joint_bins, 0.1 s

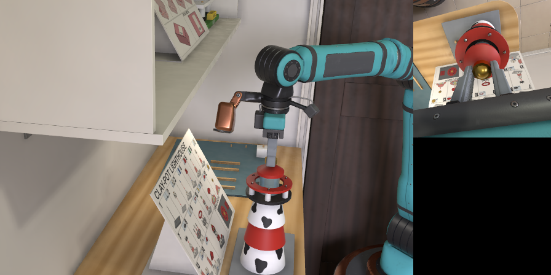R joints -67 8 79 0 93 42, 320 622 1070, 0 0 -100, -43 90 0, 28. Camera -152 1630 1557, 51 -78 -37, -83 -56 3

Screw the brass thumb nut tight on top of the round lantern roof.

128 128 128 128 128 166 1
